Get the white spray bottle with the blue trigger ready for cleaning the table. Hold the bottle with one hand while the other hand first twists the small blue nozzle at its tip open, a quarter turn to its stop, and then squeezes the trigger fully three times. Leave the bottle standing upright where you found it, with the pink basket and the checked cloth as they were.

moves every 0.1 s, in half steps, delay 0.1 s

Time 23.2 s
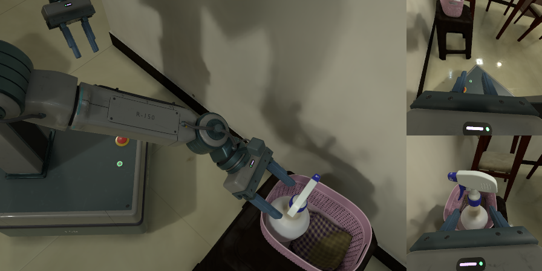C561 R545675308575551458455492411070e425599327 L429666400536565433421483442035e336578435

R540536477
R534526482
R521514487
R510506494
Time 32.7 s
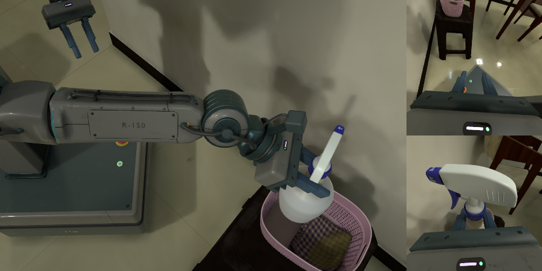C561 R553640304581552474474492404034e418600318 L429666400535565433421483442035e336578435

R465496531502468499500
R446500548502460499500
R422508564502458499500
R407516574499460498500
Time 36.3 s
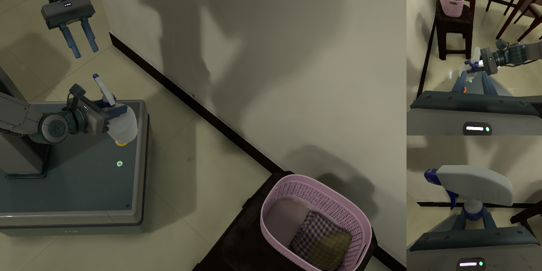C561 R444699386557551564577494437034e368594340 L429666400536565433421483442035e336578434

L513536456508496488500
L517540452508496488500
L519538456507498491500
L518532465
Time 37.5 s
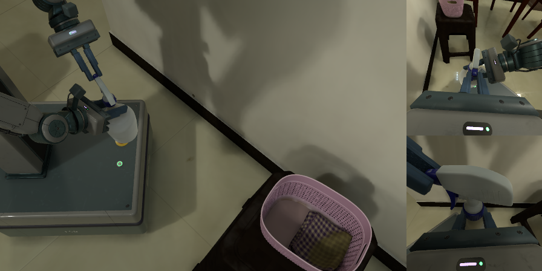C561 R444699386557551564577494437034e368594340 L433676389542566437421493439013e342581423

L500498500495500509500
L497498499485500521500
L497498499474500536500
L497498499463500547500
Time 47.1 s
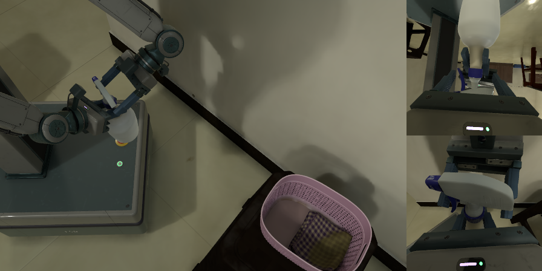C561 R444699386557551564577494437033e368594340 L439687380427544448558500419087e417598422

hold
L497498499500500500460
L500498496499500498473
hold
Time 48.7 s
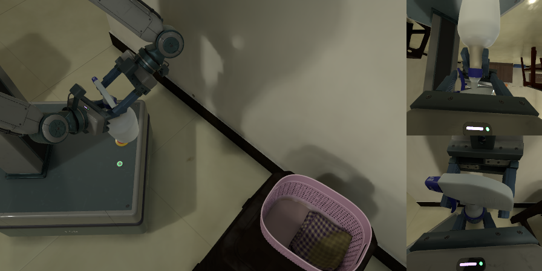C561 R444699386557551564577494437033e368594340 L439687380427544448558500419079e417598422

hold
hold
hold
L516488513
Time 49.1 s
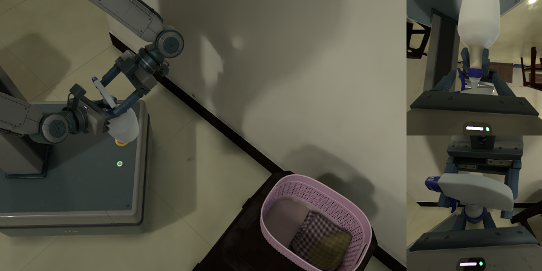C561 R444699386557551564577494437033e368594340 L439687380427544448558500419087e417598422

L536476524
L557464540
R501494497 L566458547500500500523
R516476487501504502500 L569456550
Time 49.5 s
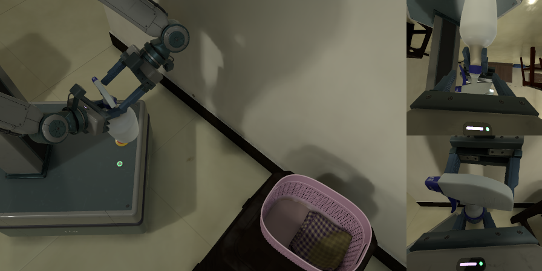C561 R444699386557551564577494437033e368594340 L445683384427544448558500419087e420598425

R537452474501510502500 L564458547
R557430460501518502500 L556462542
R572418449500520500500 L546468533
R580414442500522500500 L529478523
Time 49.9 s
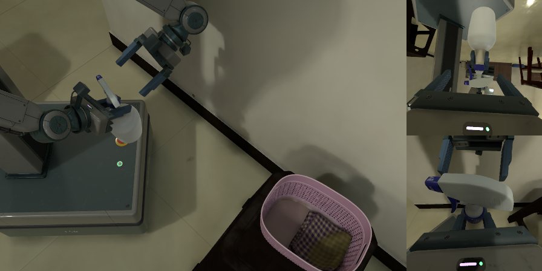C561 R451692381560552561573496432033e362591339 L456677392427544448558500419110e425598429

R588414439500524500500 L515488511
R589416436501524502500
R592420433501524502500
R594424432500522500500
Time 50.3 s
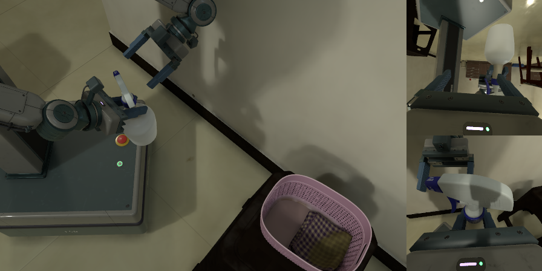C561 R464680372566553553565496424033e360591338 L459675394427544448558500419110e426598430

R595426432500524500500
R597430429500524500500
R596434427501524502500
R598438426501522502500
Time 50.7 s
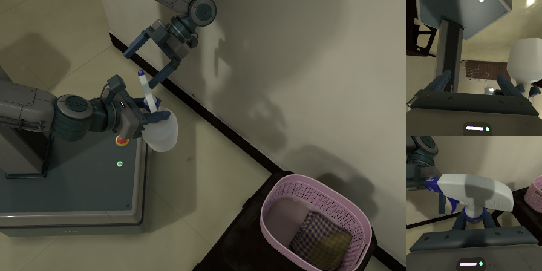C561 R482667359572554543553497415033e364593332 L459675394427544448558500419110e426598430

R599440426500522500500
R599442426498524501500
R599446424498524501500
R601448423501526502500
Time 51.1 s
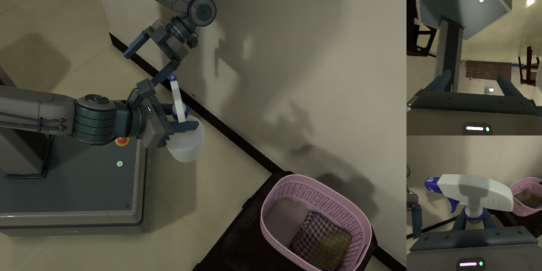C561 R499658346577555533541497409033e373597326 L459675394427544448558500419110e426598430

R602452422501526502500
R602456422501526502500
R602458420498526501500
R604462420498528501500
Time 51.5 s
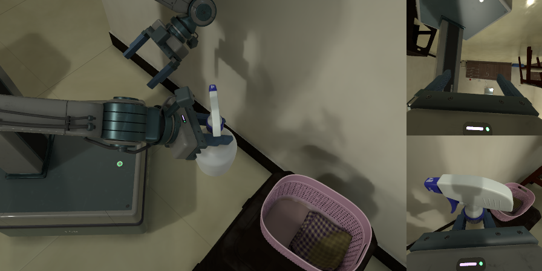C561 R517650333580556522528498404033e386600319 L459675394427544448558500419110e426598430

R603464418498530501500
R605470417498532501500
R603476418499534503500
R601486419499538503500
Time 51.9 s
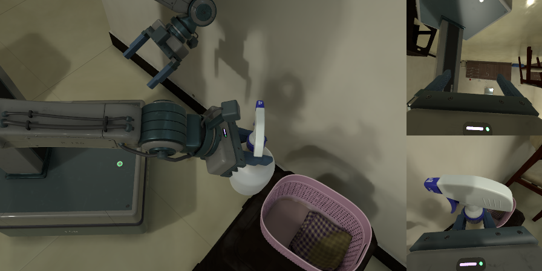C561 R533646321582557509513497401033e398601315 L459675394427544448558500419110e426598430

R595496421497542503500
R579512434497546503500
R560528450497546503500
R534560471498542501500
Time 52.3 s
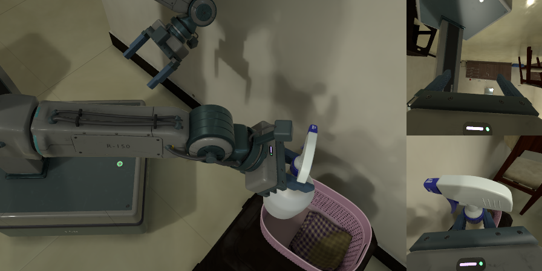C561 R551646306580559486487495401033e419600315 L459675394427544448558500419110e426598430

R512588487498534501500
R499610496500528500500
R496614500500522500500
R494604502500518500500
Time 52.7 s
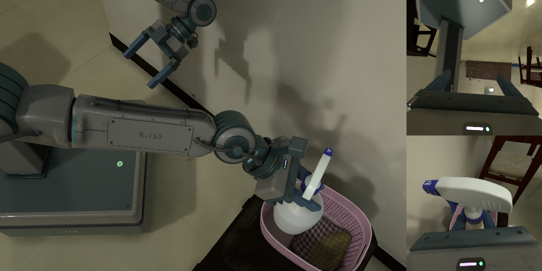C561 R554659303576558471468494405033e426599319 L459675394427544448558500419110e426598430

R493588505501514502500
R493566503501512502500
R494550500501510502500
R496538500500508500500
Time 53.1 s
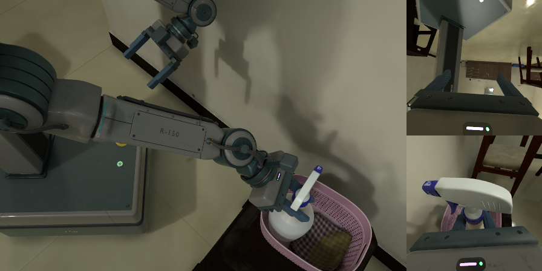C561 R554675303573559464460494409032e436596322 L459675394427544448558500419110e426598430

R496528501502506499500
R499516503
hold
hold
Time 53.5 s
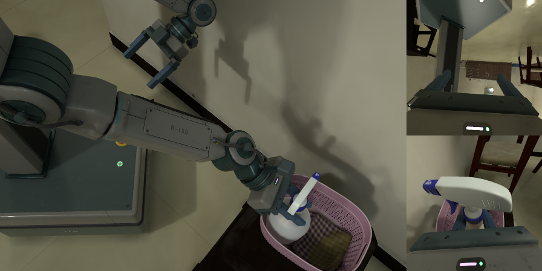C561 R554680303572558461456495410033e442594323 L459675394427544448558500419110e426598430

R494508502501500502500
hold
R493508503
R498498501500500500500
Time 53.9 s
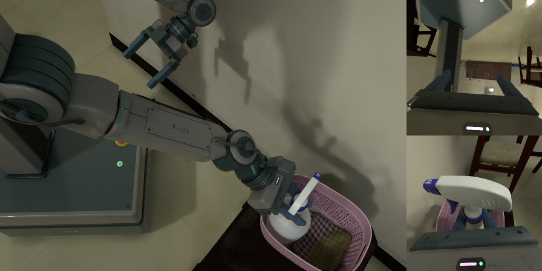C561 R554680303572558461456495410032e443594323 L459675394427544448558500419110e426598430

hold
hold
hold
hold
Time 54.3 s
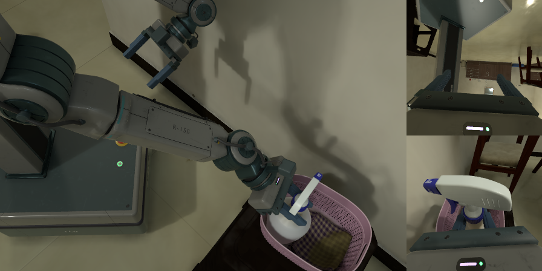C561 R555680303572558461456494410032e443594323 L459675394427544448558500419110e426598430

hold
R498494501
hold
hold
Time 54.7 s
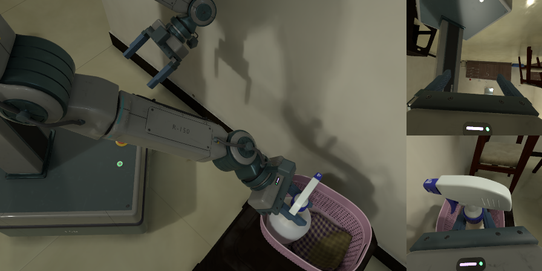C561 R555680303572558461456495410032e443594323 L459675394427544448558500419110e426598430

hold
R500496500500500500537
hold
hold
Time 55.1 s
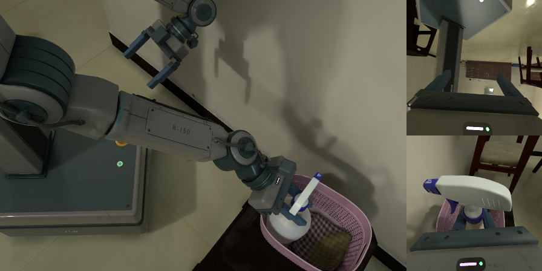C561 R555680303571558461456495410032e443594323 L459675394427544448558500419110e426598430

hold
hold
hold
R489494504
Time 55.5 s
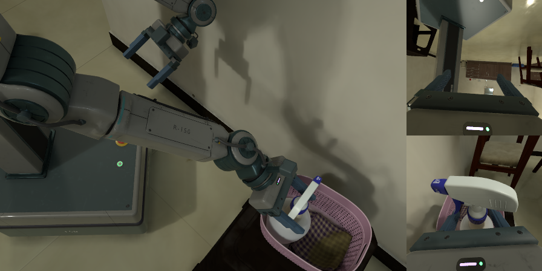C561 R555680303571558461456495410069e443594323 L459675394427544448558500419110e426598430

R469486515501500502500
R448474527
R432454536
R428438540500500500540
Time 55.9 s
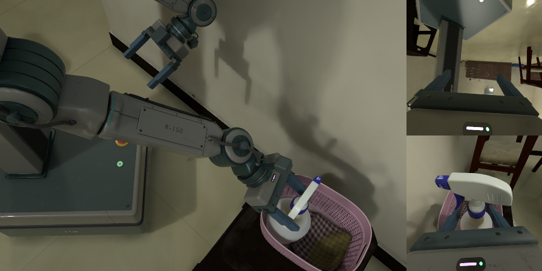C561 R551679304571559461456495411069e436596324 L459675394427544448558500419110e426598430

R425426539
R429422539
R434424535
R441430530
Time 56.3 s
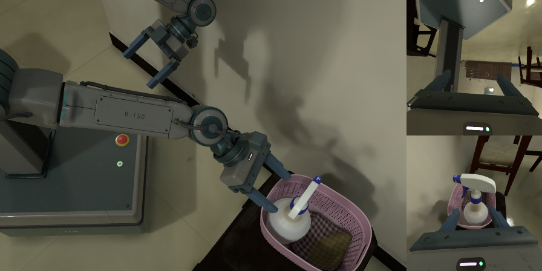C561 R537666312571560462456495410071e412601330 L459675394427544448558500419110e426598430

R450438526
R461452520
R477470512499500498500
R489486504
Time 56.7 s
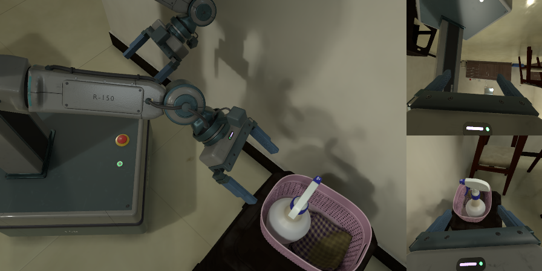C561 R530658316571560462456495410109e404601333 L459675394427544448558500419110e426598430

hold
hold
hold
hold
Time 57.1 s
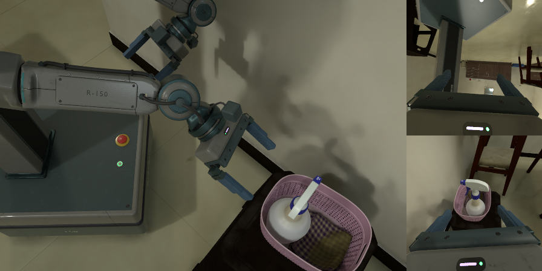C561 R529656316571559461456495410109e402601334 L459675394427544448558500419110e426598430

hold
R497498503
hold
hold
hold
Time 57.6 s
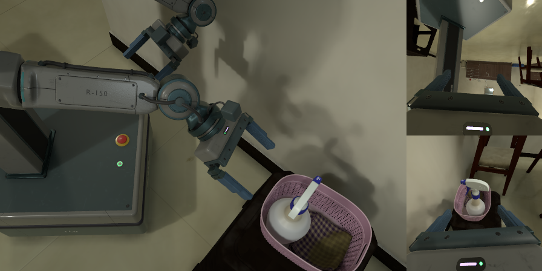C561 R529656317571559461456495410109e402601334 L459675394427544448558500419110e426598430

hold
hold
hold
hold
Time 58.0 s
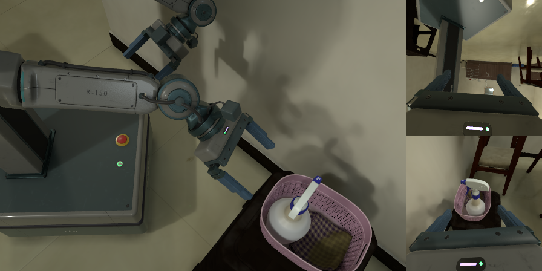C561 R529656317571559461456495410109e402601334 L459675394427544448558500419110e426598430

hold
hold
hold
hold
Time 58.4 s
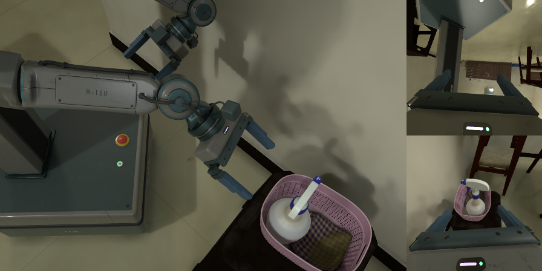C561 R529656317571559461456495410109e402601334 L459675394427544448558500419110e426598430

done
